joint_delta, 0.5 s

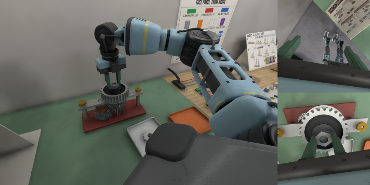R joints 135 58 -104 87 -79 94 -130, 535 -400 185, 0 0 -100, -37 -93 0, 35. L joints 5 144 44 95 141 -95 37, 426 260 398, 0 0 -100, 0 -100 0, 110. Torso joints 426. Base. Head -54 36. Camera 156 -71 491, 48 -65 -58, -81 -59 0

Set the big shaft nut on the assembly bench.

R493499509499494506238491 L497499499503499503501500 T502 B500500500 E500500
